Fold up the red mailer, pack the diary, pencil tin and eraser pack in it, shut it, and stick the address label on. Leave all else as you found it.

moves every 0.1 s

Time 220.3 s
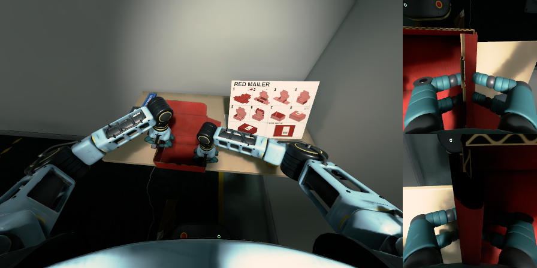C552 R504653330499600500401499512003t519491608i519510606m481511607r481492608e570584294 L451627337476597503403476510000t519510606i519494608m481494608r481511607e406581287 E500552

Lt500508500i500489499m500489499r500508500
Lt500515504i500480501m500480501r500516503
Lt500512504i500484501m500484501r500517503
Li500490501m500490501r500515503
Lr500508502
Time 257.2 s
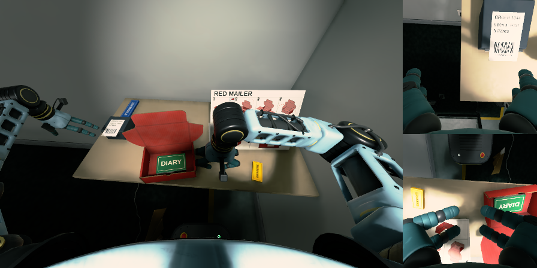C552 R511604301495600505400495499029t519477609i519523609m481523609r481477609e588566296 L358615346501598519600499498112t519586619i519414619m481414619r481584620e380569262 E500552

hold
hold
hold
hold
B502500499
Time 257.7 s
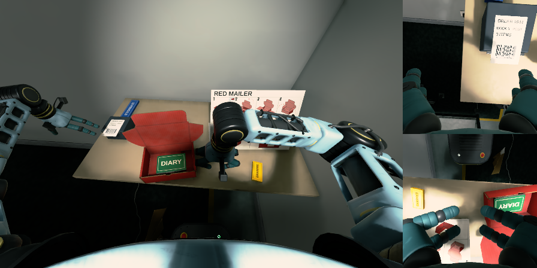C552 R511604301495600505400495499029t519477609i519523609m481523609r481477609e588566296 L358615347500598519600500499112t519586619i519414619m481414619r481584620e381569263 E500552

B509499497
B520498493
B532497488
B541497484
B548496482
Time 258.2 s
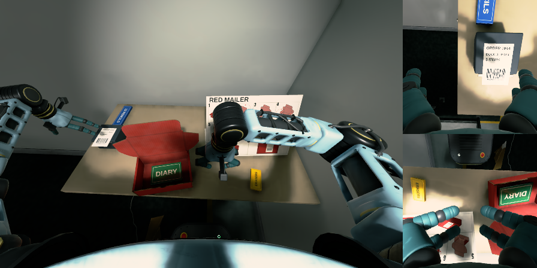C551 R511604302495600506400495499029t519477609i519523609m481523609r481477609e588566297 L358615347500598519600500499112t519586619i519414619m481414619r481584620e381569265 E500552

B551495481
B551495481
B547496482
L501498497 B541497485
B532497488
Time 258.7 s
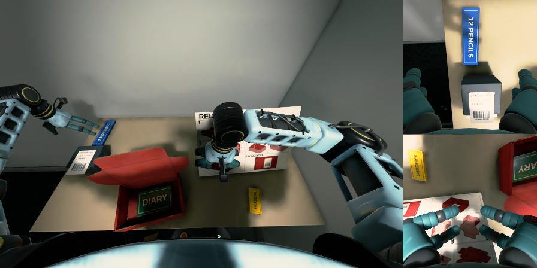C552 R511604301495600505400495499029t519477609i519523609m481523609r481477609e587566293 L358615346500598519600500499112t519586619i519414619m481414619r481584620e380569260 E500552

B521498492
B510499496
hold
hold
hold
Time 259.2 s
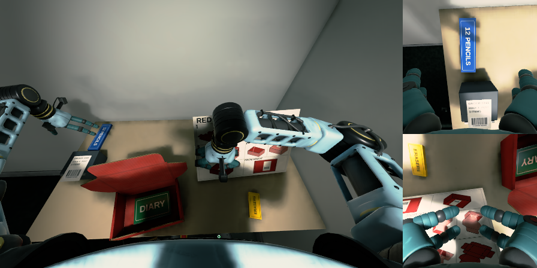C552 R511604301495600506400495499029t519477609i519523609m481523609r481477609e588566296 L358615346500598519600500499112t519586619i519414619m481414619r481584620e380569263 E500552

hold
hold
hold
hold
hold
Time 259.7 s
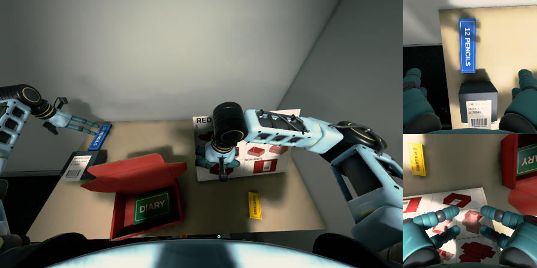C552 R511604301495600505400495499029t519477609i519523609m481523609r481477609e588566296 L358615347500598519600500499112t519586619i519414619m481414619r481584620e381569263 E500552

Li500501501m500501501r500501500
Lt500495504i500506504m500506504r500496503
Lt500488508i500513508m500513508r500488508
Lt500483510i500517510m500517510r500483510
Lt500486508i500515509m500515509r500485509
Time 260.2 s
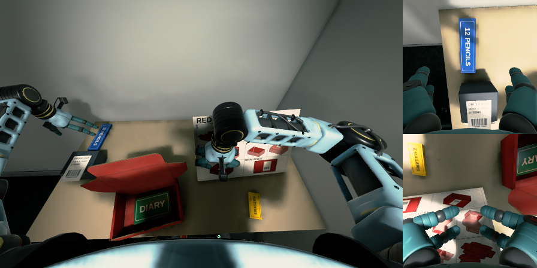C552 R511604301495600505400495499029t519477609i519523609m481523609r481477609e588566296 L358615347500598519600500499112t519572628i519427627m481427627r481573627e381569263 E500552

hold
hold
Li500502501m500502501
Lt500499500
L501508500t500488500i500512500m500512500r500488500
L500524503t500488500
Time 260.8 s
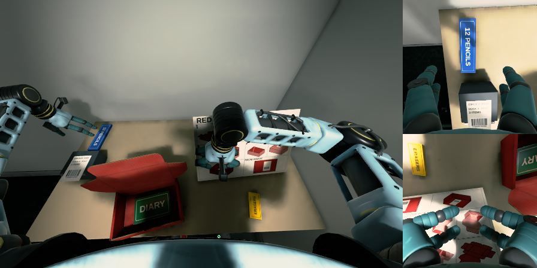C552 R511604301495600505400495499029t519477609i519523609m481523609r481477609e588566296 L358616347500598519600500499110t519563631i519437632m481437632r481564632e381569263 E500552

L499540505500499500500t500490499i500510499m500510499r500490499
L498550507t500497501i500504501m500504501r500495501
L498550507t500499500i500502500m500502500r500498500
L499545506t500494501i500507501m500507501r500492501
L500537505501499501500t500487501i500517501m500517501r500483501
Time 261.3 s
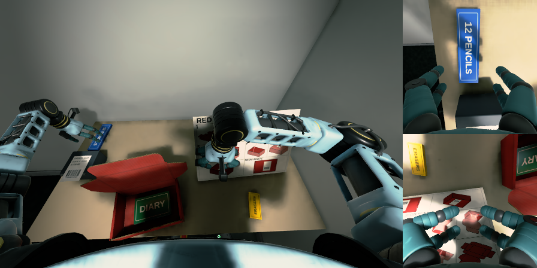C552 R511604301495600505400495499029t519477609i519523609m481523609r481477609e588566296 L357631349501598519600499500091t519553632i519447632m481447632r481553632e386574268 E500552

L500528503t500498500i500502500m500502500r500498500
L500519502t500506499i500494499m500494499r500506499
L500510500m500491498
Lt500504499
Li500498499
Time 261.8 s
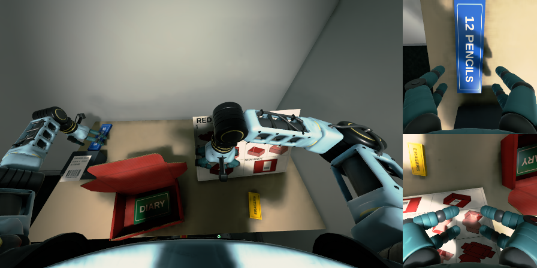C552 R511604301495600505400495499029t519477609i519523609m481523609r481477609e588566296 L356641351500598519600500501089t519553631i519448632m481448631r481552632e389577271 E500552

hold
hold
L501504500t500495500i500504500m500505500r500496500
L501509502i500505500
L501512502t500494500i500505500m500506500
L501512502t500495500i500505500m500506500r500496500
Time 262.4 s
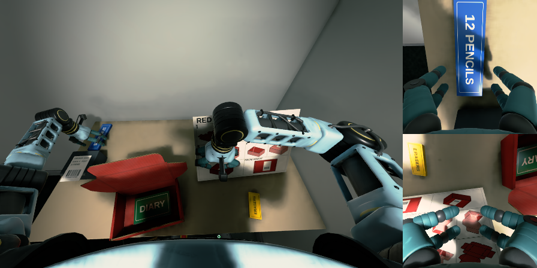C552 R511604301495600505400495499029t519477609i519523609m481523609r481477609e588566296 L356644351500598519600500501081t519548631i519451631m481452631r481549632e390577273 E500552

L501509501500499500500t500495500i500505500m500505500
L501506500t500495500i500505500m500506500r500496500
L501504499t500495500i500505500m500505500r500496500
L501501499t500495500i500505500m500505500r500496500
Lt500495500i500505500m500505500r500496500
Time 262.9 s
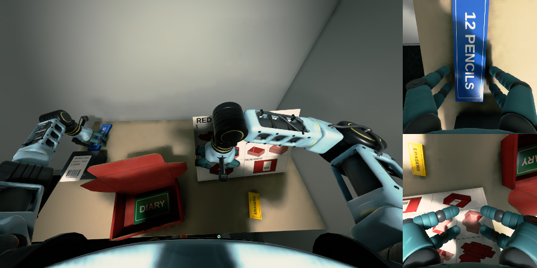C552 R511604301495600505400495499029t519477609i519523609m481523609r481477609e587566296 L356647352500598519600500502066t519540631i519458631m481458631r481545631e392577275 E500552

Lt500495500i500505500m500505500r500496500
Lt500495500i500505500m500505500r500496500
Lt500495500i500505500m500505500r500495500
Lt500495500i500505500m500505500
Lt500495500i500505500m500505500r500495500
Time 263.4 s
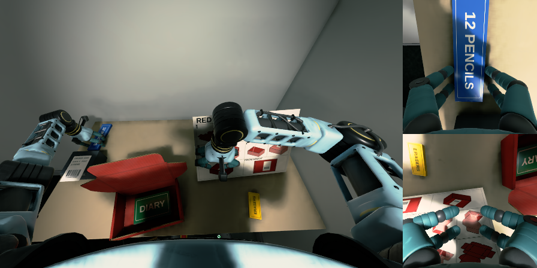C552 R511604301495600505400495499029t519477609i519523609m481523609r481477609e587566296 L356647352500598519600500502052t519533631i519465631m481463631r481542631e392577275 E500552

Lt500501500i500501500m500499500r500495500
L501499499t500501500i500499500m500499500r500495500
L501493497r500495500
L501486496r500495500
L501479495r500495500
L502477494r500495500
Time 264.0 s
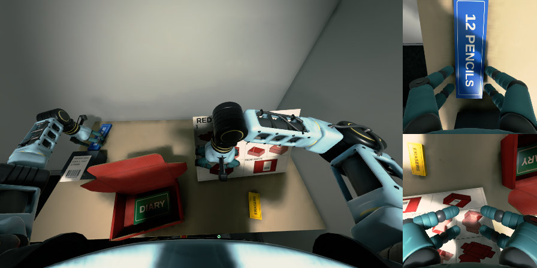C552 R511604301495600505400495499029t519477609i519523609m481523609r481477609e588566296 L356644351500598519600500502054t519534631i519464631m481463631r481535631e390577272 E500552

L501482495r500495500
Lr500495500
L501495498r500495500
Lr500495500
Lr500495500
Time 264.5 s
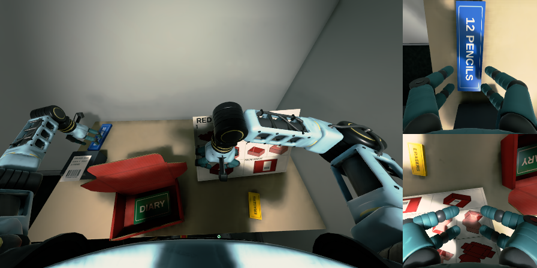C552 R511604301495600505400495499029t519477609i519523609m481523609r481477609e588566296 L356640351500598519600500502054t519534631i519464631m481463631r481529631e388576270 E500552

Lr500495500
Lr500495500
Lr500495500
Lr500495500
Lr500495500
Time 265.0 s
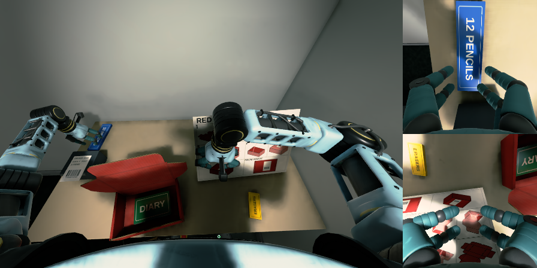C552 R511604301495600505400495499029t519477609i519523609m481523609r481477609e588566296 L356639351500598519600500502054t519534631i519464631m481463631r481521631e388576270 E500552

Lr500495500
Lr500495500
Lr500495500
Lr500495500
Lr500495500
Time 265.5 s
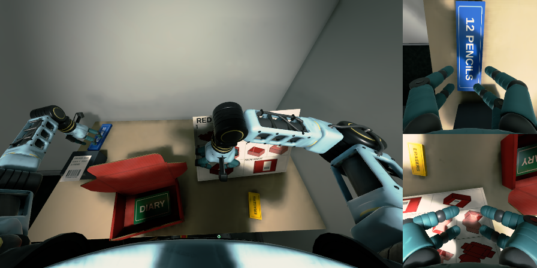C552 R511604301495600505400495499029t519477609i519523609m481523609r481477609e588566296 L356639351500598519600500502054t519534631i519464631m481463631r481514631e388576270 E500552

Lr500495500
Lr500495500
Lr500495500
Lr500495500
Lt500496500i500506500m500506500r500496498
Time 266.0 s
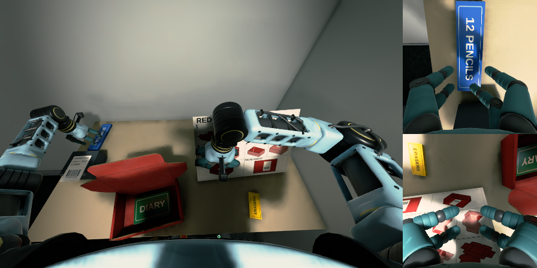C552 R511604301495600505400495499029t519477609i519523609m481523609r481477609e588566296 L356639351500598519600500502054t519534631i519464631m481463631r481507631e388576270 E500552

Lt500499500i500502500m500503500r500504500
Lt500510501i500493501m500493501r500525503
Lt500519500i500482500m500483501r500543502
Lt500518499i500482499m500483500r500541499
Lt500511499i500488499
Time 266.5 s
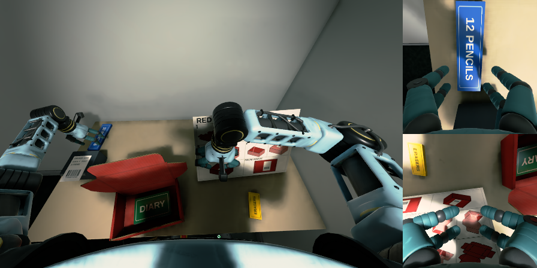C552 R511604301495600505400495499029t519477609i519523609m481523609r481477609e588566296 L356639351500598519600500502079t519548631i519453632m481452632r481540633e388576270 E500552

hold
Lr500505499
hold
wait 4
L501500499
L501502499
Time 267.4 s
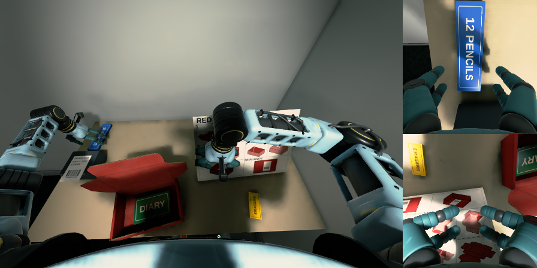C552 R511604301495600505400495499029t519477609i519523609m481523609r481477609e588566296 L356640351500598519600500502089t519553631i519448631m481448631r481553631e388576270 E500552

L501504500
L501505500
hold
hold
hold
hold
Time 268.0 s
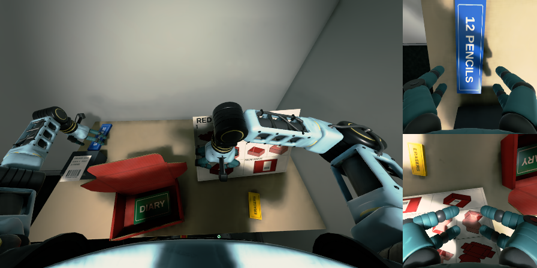C552 R511604301495600505400495499029t519477609i519523609m481523609r481477609e588566296 L356641351500598519600500502089t519553631i519448631m481448631r481553631e389577271 E500552

L501505499500501500500t500495500i500505500m500505500r500495500
L501510500
L501513501t500495500i500505500m500505500r500495500
L501512501t500495500i500505500m500505500r500495500
L501509501t500495500i500505500m500505500r500495500
